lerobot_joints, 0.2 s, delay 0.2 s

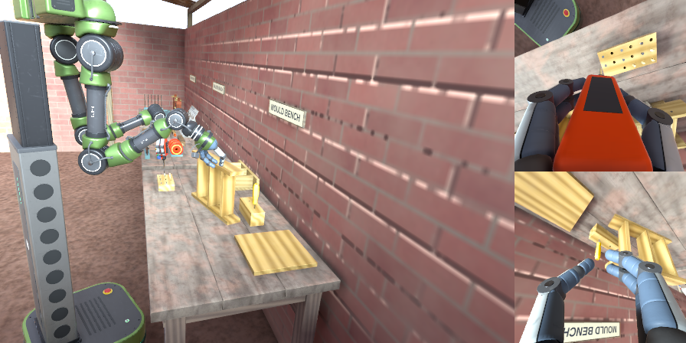R joints 40 -12 138 0 -69 -140, 429 -436 353, 56 7 -83, -34 93 -15, 16, tips 0 -17 145, 12 16 147, -12 16 147. L joints -13 2 111 -30 -87 -129, 509 176 234, 2 -4 -100, 73 68 -1, 35, tips 0 26 144, 12 -26 146, -12 -26 146. Torso joints 749. Base. Camera -316 -1448 745, 66 69 -31, 74 -67 8
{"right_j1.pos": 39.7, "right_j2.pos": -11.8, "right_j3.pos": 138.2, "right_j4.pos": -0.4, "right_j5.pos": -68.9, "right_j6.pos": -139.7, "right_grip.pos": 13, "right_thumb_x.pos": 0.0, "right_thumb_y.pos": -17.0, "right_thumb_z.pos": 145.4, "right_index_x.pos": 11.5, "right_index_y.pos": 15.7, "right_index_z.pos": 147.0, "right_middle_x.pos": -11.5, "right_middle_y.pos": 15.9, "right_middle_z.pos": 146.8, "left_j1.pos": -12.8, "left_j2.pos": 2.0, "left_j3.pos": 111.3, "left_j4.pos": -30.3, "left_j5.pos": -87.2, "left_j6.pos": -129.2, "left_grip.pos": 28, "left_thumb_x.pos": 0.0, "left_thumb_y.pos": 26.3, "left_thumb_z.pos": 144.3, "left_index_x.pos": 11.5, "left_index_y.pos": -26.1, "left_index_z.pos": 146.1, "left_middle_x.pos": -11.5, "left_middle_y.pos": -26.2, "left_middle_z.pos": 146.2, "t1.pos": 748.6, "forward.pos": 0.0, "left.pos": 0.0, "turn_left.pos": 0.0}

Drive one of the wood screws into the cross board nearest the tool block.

{"right_j1.pos": 39.8, "right_j2.pos": -11.9, "right_j3.pos": 138.2, "right_j4.pos": -0.3, "right_j5.pos": -68.9, "right_j6.pos": -139.7, "right_grip.pos": 13, "right_thumb_x.pos": 0.0, "right_thumb_y.pos": -17.3, "right_thumb_z.pos": 145.5, "right_index_x.pos": 11.5, "right_index_y.pos": 15.6, "right_index_z.pos": 147.0, "right_middle_x.pos": -11.5, "right_middle_y.pos": 16.3, "right_middle_z.pos": 146.9, "left_j1.pos": -11.8, "left_j2.pos": 3.4, "left_j3.pos": 105.7, "left_j4.pos": -30.9, "left_j5.pos": -83.4, "left_j6.pos": -126.3, "left_grip.pos": 16, "left_thumb_x.pos": 0.0, "left_thumb_y.pos": -5.8, "left_thumb_z.pos": 130.3, "left_index_x.pos": 11.5, "left_index_y.pos": 0.7, "left_index_z.pos": 136.2, "left_middle_x.pos": -11.5, "left_middle_y.pos": 1.8, "left_middle_z.pos": 135.2, "t1.pos": 748.7, "forward.pos": 0.0, "left.pos": 0.0, "turn_left.pos": 0.0}
